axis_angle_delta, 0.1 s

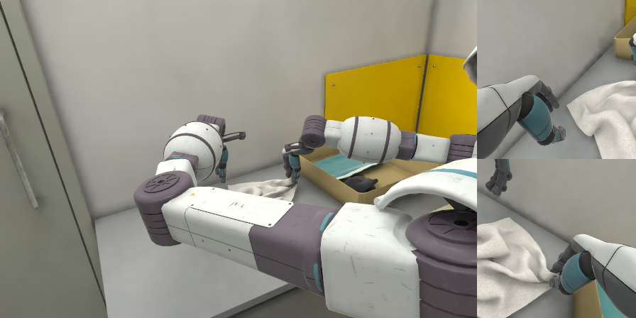R 901 -106 46, 0 1 -100, 100 -9 0, 0, tips 23 44 154, 30 65 156, 6 62 153. L 981 148 104, -1 -1 -100, -95 31 1, 46, tips 22 -25 153, 29 -91 154, 6 -91 155. Base. Camera -85 524 704, 83 -35 -44, -42 -90 -8

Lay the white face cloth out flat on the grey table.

right position: -0.1 0.0 0.0; rotation: 0.30 0.64 0.71 0.1; thumb: 0.3 3.6 -1.5; index: -0.2 -2.5 -1.2; middle: 0.1 -0.9 -0.5
left position: 2.4 -4.4 -1.7; rotation: 0.01 -0.32 0.95 1.6; gripper: 4.6; thumb: 0.0 0.1 0.0; index: 0.0 0.0 0.0; middle: 0.0 0.0 0.0
base: 0.0 0.0 0.0
